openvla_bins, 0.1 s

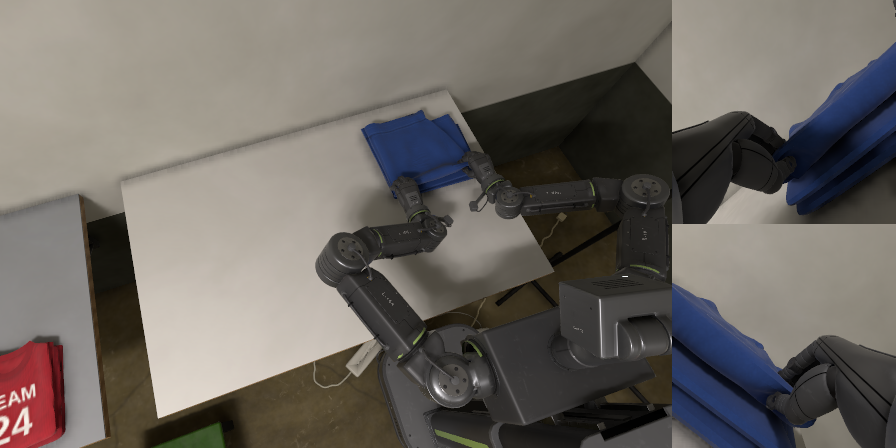R 380 -182 1194, -25 -24 94, -28 -91 -31, 3, tips 14 28 104, 19 44 106, 3 44 106, -11 45 104, -25 45 93. L 198 -105 1166, -19 -23 95, 23 93 27, 0, tips 18 -42 99, 18 -57 107, 3 -52 106, -11 -48 103, -24 -49 93. Base. Camera 1080, 1 -40 -92

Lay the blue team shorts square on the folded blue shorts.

129 129 126 128 128 127 106 128 123 128 128 132 128 128 129 128 128 131 128 128 129 128 128 129 127 127 129 129 122 127 134 128 128 125 128 128 126 128 128 129 128 128 127 128 128 128 128
